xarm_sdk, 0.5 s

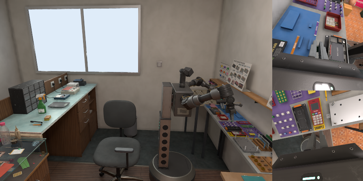R 476 -299 1014, 25 0 -97, 0 -100 -1, 13. L 618 242 907, 1 -81 -59, -100 -1 0, 8. Base. Camera -318 -1877 1754, -7 96 -29, 100 7 0
right.set_servo_cartesian([475.8, -299.3, 1013.7, -179.7, -14.6, -0.4])
right.set_gripper_position(99)
left.set_servo_cartesian([618.5, 242.0, 907.5, -179.6, -53.6, -89.7])
left.set_gripper_position(64)
base.move(0.0, 0.0, 0.0)

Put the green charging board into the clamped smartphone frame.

right.set_servo_cartesian([475.8, -299.2, 1013.7, -179.7, -14.7, -0.4])
left.set_servo_cartesian([553.5, 184.6, 902.3, -179.7, -53.6, -90.7])
left.set_gripper_position(57)
